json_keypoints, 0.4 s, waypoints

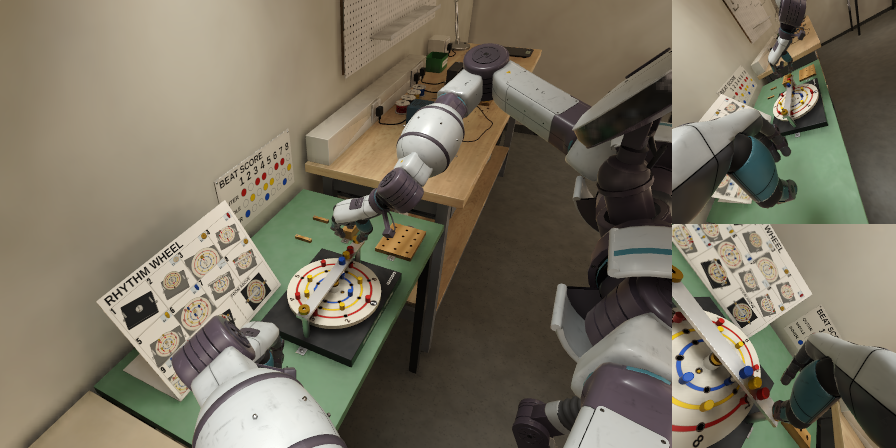R 679 -116 167, 16 -33 -93, 98 18 10, 16, tips 21 33 153, 23 84 155, 8 54 93. L 605 389 214, 1 0 -100, -40 92 -1, 40, tips 22 -28 153, 34 -88 155, 9 -89 154. Base. Camera 246 748 923, 39 -70 -60, -89 -46 -4
{"right": {"points": [659.5, -76.5, 279.0, 661.3, -118.9, 165.3, 696.2, -112.3, 169.0], "thumb": [21.0, 32.7, 153.2], "index": [22.9, 84.0, 155.2], "middle": [8.4, 53.8, 93.0]}, "left": {"points": [604.2, 389.3, 333.8, 593.0, 416.5, 213.6, 617.4, 361.2, 214.0], "thumb": [21.7, -27.5, 153.1], "index": [33.9, -87.9, 154.8], "middle": [9.4, -88.8, 154.1]}, "base": [0.0, 0.0, 0.000]}

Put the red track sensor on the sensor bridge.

{"right": {"points": [671.4, -188.1, 344.0, 672.9, -230.5, 230.3, 707.8, -223.9, 234.0], "thumb": [20.9, 32.9, 153.2], "index": [22.7, 84.1, 155.1], "middle": [8.4, 53.6, 92.9]}, "left": {"points": [603.9, 388.9, 334.3, 592.7, 416.3, 214.2, 617.1, 360.9, 214.5], "thumb": [21.8, -27.4, 153.2], "index": [33.9, -88.6, 154.7], "middle": [9.2, -89.0, 154.5]}}
